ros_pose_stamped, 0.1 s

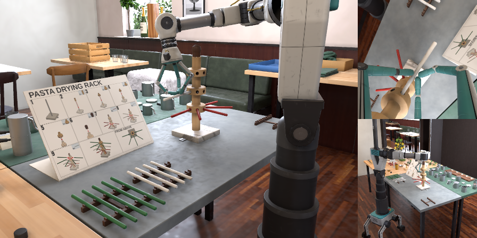R 417 -355 177, -19 8 -98, 89 -40 -21, 10, tips 0 -16 167, 6 6 167, -8 6 166. Base. Camera 81 817 470, 26 -92 -29, -96 -27 -1
pose: {position: {x: 0.4166, y: -0.3545, z: 0.1770}, orientation: {x: -0.834, y: -0.541, z: 0.059, w: 0.087}}
gripper: {position: 0.0099}
thumb: {thumb_x: 0.0000, thumb_y: -0.0161, thumb_z: 0.1670}
index: {index_x: 0.0058, index_y: 0.0058, index_z: 0.1672}
middle: {middle_x: -0.0077, middle_y: 0.0060, middle_z: 0.1664}
base: {forward: 0.0000, left: 0.0000, turn_left: 0.000}

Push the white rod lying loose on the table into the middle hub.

pose: {position: {x: 0.4214, y: -0.3398, z: 0.1993}, orientation: {x: -0.846, y: -0.523, z: 0.060, w: 0.083}}
gripper: {position: 0.0246}
thumb: {thumb_x: 0.0000, thumb_y: -0.0207, thumb_z: 0.1671}
index: {index_x: 0.0157, index_y: 0.0102, index_z: 0.1672}
middle: {middle_x: -0.0157, middle_y: 0.0095, middle_z: 0.1669}
